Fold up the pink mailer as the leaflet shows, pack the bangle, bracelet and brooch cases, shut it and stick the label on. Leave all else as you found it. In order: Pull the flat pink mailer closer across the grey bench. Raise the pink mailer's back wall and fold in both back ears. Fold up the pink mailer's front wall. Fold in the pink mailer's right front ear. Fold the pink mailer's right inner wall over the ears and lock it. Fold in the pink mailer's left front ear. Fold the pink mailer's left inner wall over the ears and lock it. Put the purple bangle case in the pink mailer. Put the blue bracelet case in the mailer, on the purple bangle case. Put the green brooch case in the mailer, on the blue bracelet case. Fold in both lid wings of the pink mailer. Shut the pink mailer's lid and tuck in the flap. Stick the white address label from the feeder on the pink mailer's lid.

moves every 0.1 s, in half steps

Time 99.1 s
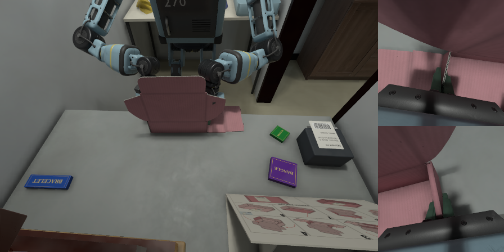C553 R456649372498584446400500504010e389596438 L514649366497594466401501510003e577609429

hold
hold
R494546498490502502490e501514511 L483486499500496503519
R494540498 L470468501500490503500
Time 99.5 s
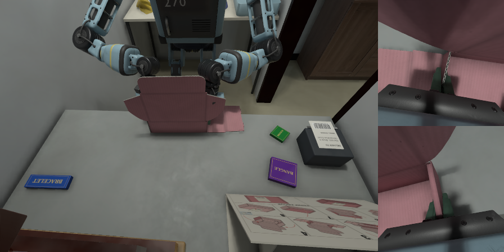C553 R455649372499584446400501504010e388595438 L513648366498594466400501509006e576609428

R494534498 L471450507500490500500
R494528498 L488442514500490500480
R494522498 L511432527
R494518498 L529430543502500504500
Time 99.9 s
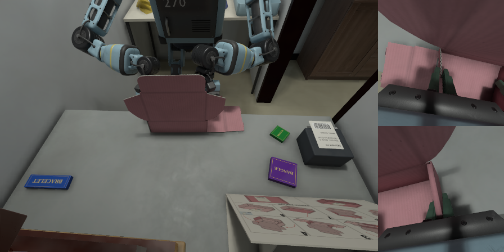C553 R456648372500583444400501503010e388595438 L511635370500594465400500501006e573608426

R494518498 L536448566503502513500
L540470586502500523500e574516554
L549484591502498525500
L551496589502498525500
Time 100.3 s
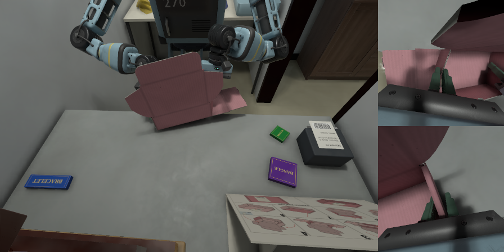C553 R458647373506582443400505498025e386595439 L519628386486593465401486503008e588611436

L541522579503498528500
R469528490500516513500 L527550564503496531500
L517576543504496529500
L504586514504498524500
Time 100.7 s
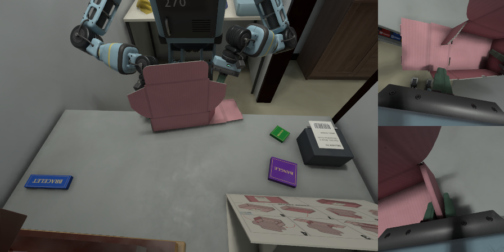C553 R455647372501582443400502501014e387595438 L525637400466588466406465503000e604613459

R501502498500498500500 L498476490499500492500
hold
L497474495499500494500
hold
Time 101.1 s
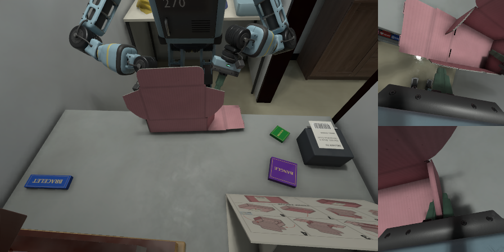C553 R455648372502583444400502499009e386595438 L524634399469589466405468502000e602613456

hold
R500508500504502498500 L500522503501498506500
R498514499510502498500 L500544503501498511500
R500518500511500499500 L503550497501498511500
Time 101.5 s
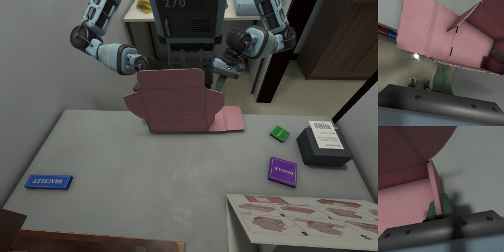C553 R455648372501585447400502501009e387594438 L525638399466588466407464502000e604613460

R500520500511500499500 L504542483502498510500
R500518500 L505524457507500504500
L503506434510504498500
L484498429512506495500
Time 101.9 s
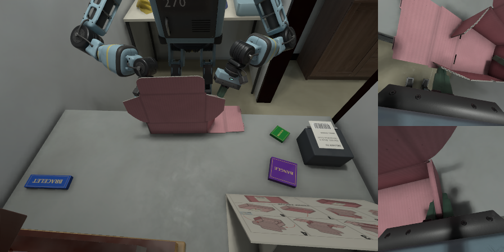C553 R455649372501588452400502502009e389594436 L525644391463588470408461501000e602613456

L465498436516506493500
L445498454518506491500
L435498472516506490500
L430500499516506490500
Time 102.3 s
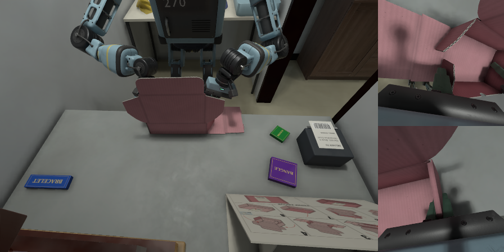C553 R455649372501588452400502502009e389594436 L515643380467593484406467500000e587613439

L434500523515506492500
L447502539512504492500
L463504544509502495500
L480502530
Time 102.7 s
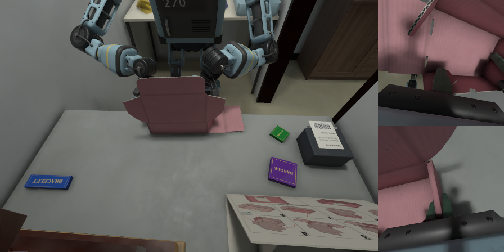C553 R455649372502588452400502501009e388594436 L503644387472596494404472500000e576614435

L498502506
L528500469495500503500
L561498439486496507500e553484502
L584498440481494510500
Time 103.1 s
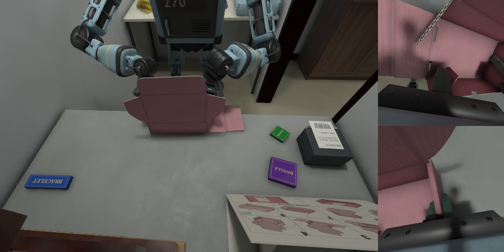C553 R456649372502588452400502501009e388594436 L509643382470595489405470500000e581613436

L591500451478492510500
L580502445475490508500
L556502433472488505500
L510502438474490499500
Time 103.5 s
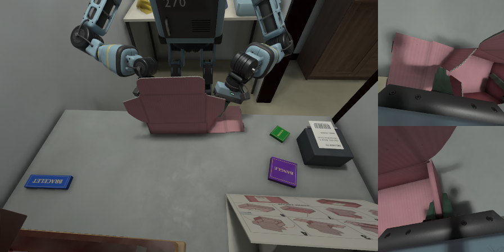C553 R455649372501588452400502502009e389594436 L526643369466589470407464500000e594611442

L464502452480494493500
L434500479487496481500
L425502502495498472500
L426502498497500472500
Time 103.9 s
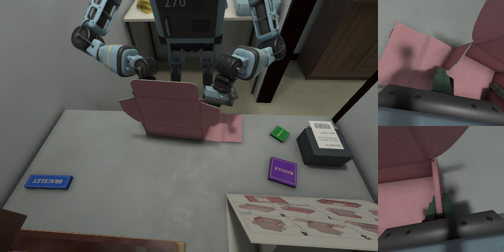C553 R454649371496588453400499506012e390594436 L515643365478589460403476501000e583613436

L431502479499500476500
L442504460498500483500
L457506451499498489500
L480506462
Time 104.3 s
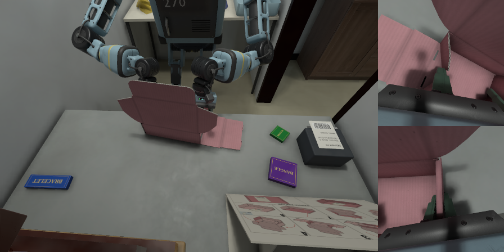C553 R454649371496588453400498506016e390594435 L502643359489591460401488501000e567610427

L502506486498498499500
L530504523499498507500
L550498555500500516500e578520547
L570498553498500522500
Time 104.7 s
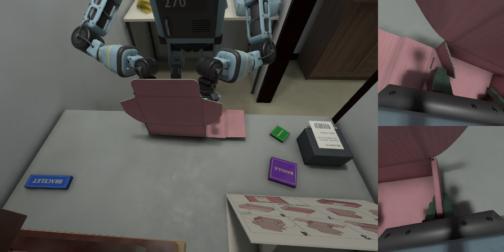C553 R456649372501588452400502502011e389594436 L508643363485590459401483500000e575612432

L578496541496498523500
L570496551495498519500
L559496567496498515500
L556496576497496513500
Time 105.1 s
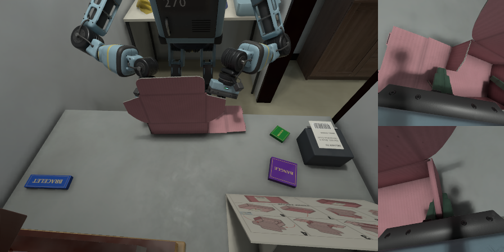C553 R456649372502588452400503501009e389594436 L523642375472585455405469500000e595614448

L556494576494496513500
L556494576494498513500e586468587
L556500573495498512500e584454586
L554520561494496513500
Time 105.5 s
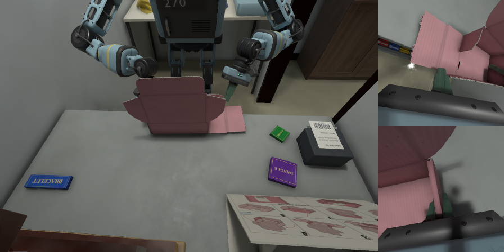C553 R456649372502588452400503501009e389594436 L536641392465580451408460500000e614607468

L549542544493496515500
L537566515494498513500
L524578481497498510500
L510572448
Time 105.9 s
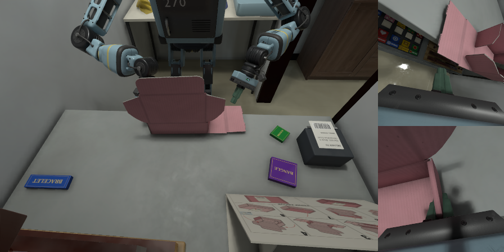C553 R456649372502588452400503501009e389594436 L545654396458574447413451500000e620602480

L500554432
L496528452500500500500
L498508483
R494512501
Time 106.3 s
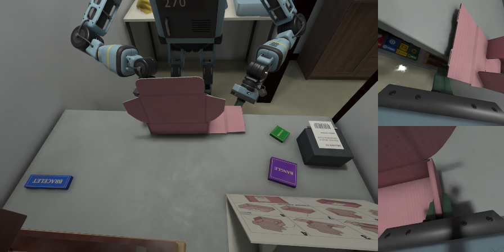C553 R456649372502588452400503501009e389594436 L545661386457573447413450500000e616606474

hold
L501496506
L506474534502504501500
L510448560503508500500
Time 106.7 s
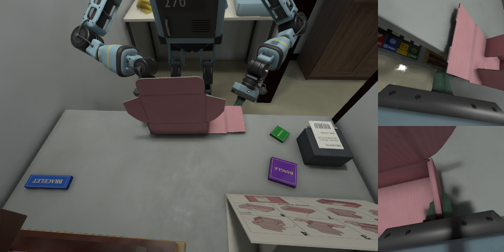C553 R456649372502588452400503501009e389594436 L545659390457574448413450501000e619604475

L500426547505508497500
L484418513508506494500
L470436467506504492500
L464464431508504491500
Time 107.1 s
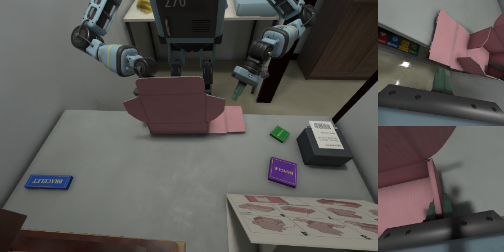C553 R456649372502588452400503501009e389594436 L543643393458577453412453503000e622599471

L465488411508504491500
L465502405506504492500
L458506410506504492500
L449506418506504492500
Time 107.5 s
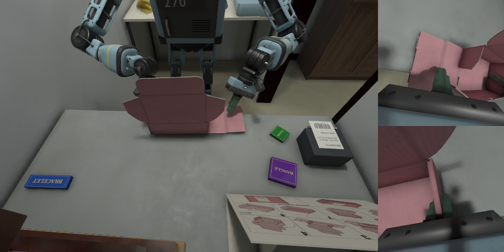C553 R456649372502588452400503501009e389594436 L535642373462583459409459503000e608606451

L433506436505502491500
L422504459502502488500e425510434
L425502492500502482500
L435500516496500476500
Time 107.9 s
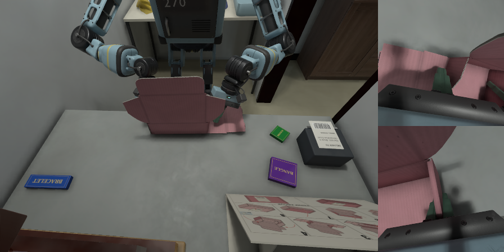C553 R456649372502588452400503501009e389594436 L519643364469587461405468504000e592609437

L435500516496498476500
L433500499498500477500
L440500476500500482500
L448502459499500486500
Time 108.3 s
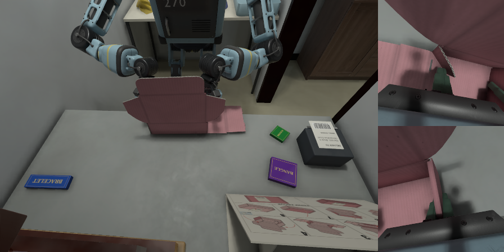C553 R456649372502588452400503501009e389594436 L505643364484590460401484503000e576609429

L457502451501500490500
L467502452501500493500
L482500469
L499500492499500502500
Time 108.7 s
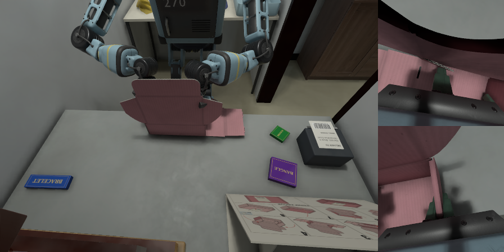C553 R455649372500588452400502504010e389594436 L498643355490591460401490503000e564606422

L529500527498500509500
L556500555498500514500e585524545
L578500550502500520500e604516553
L589500530502500523500e607506556
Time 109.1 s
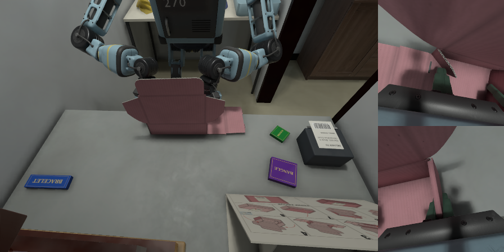C553 R456649372502588452400503501009e389594436 L509643364481590460402481504000e579609430

L595500520503500518500
L595500520504500514500
L587500536505502512500
L573502559505502509500
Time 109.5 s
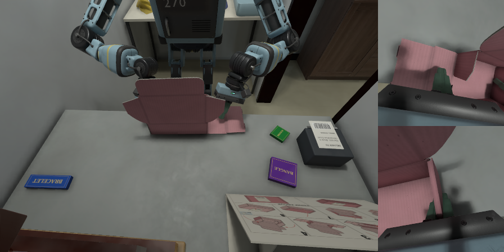C553 R456649372502588452400503501009e389594436 L529643370470588462405469503000e601607443

L548502579505502509500
L516504589507502511500
L473504576508502509500
L442504551508502506500
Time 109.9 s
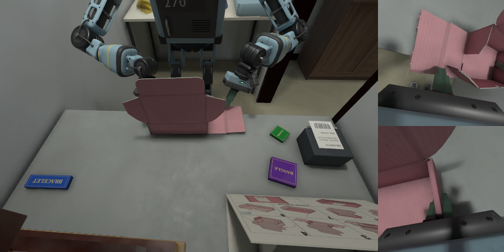C553 R456649372502588452400503501009e389594436 L533643387463587467408462504000e611606455

L446500496513504500500
L460496448518506494500
L456496437518508491500
L442496451516508490500
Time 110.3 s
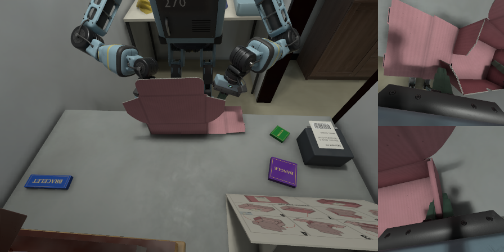C553 R456649372502588452400503502009e389594436 L522643381464591478407464503000e599609443

L428496477516508490500
L425498500515506492500e427498447
L434502523512504492500e443500468
L447502539511504493500
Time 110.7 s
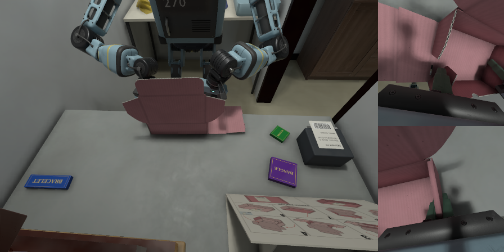C553 R456649372502588452400503501009e389594436 L507643381470595490405470504000e583609431

L460504550509502495500
L470504551505502497500
L483502533504502498500
L496502507502500501500
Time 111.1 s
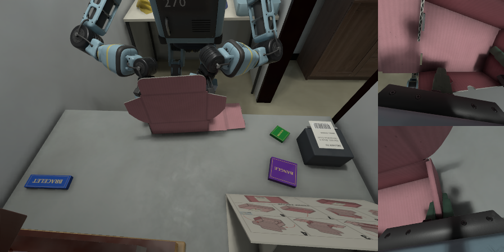C553 R456649372503588452400503498009e388594437 L501643390473596495404473503000e578611432

L521498465496498505500
L550496435492498506500
L577496445486496507500
L593498479482492509500
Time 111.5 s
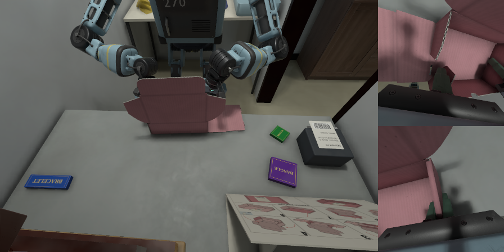C553 R456649372502588452400502501009e388594437 L511643380469594489405469503000e586609433

L589496522480490512500
L579494553478488513500
L574494567480486512500
L573496569478484510500
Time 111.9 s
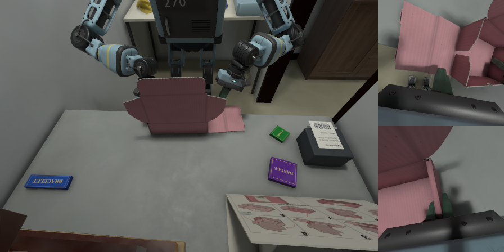C553 R456649372502588452400502501009e389594437 L529641390463588471408461501000e608607453

L569510561477484512500e591452615
L565532547476484514500e579440602
L550560518477486512500e541466582
L530580489480488512500e501508555
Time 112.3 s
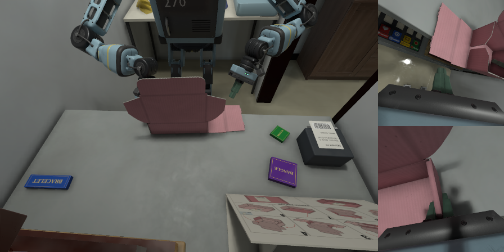C553 R456649372501588452400502501009e389594437 L543648400459577452412453499000e624597475

L514578452488492505500e475532508
L502560429496498502500
L498530446
L498512483
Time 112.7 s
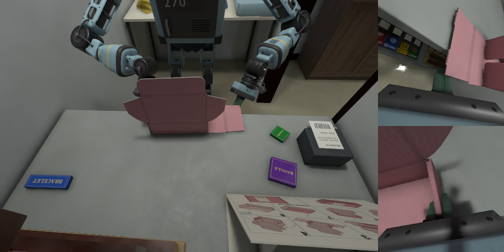C553 R456649372502588452400502501009e388594437 L545661389458573446414450499000e619603473

hold
hold
R498514499 L499466492500502503500
R498516499 L498432483501506508500
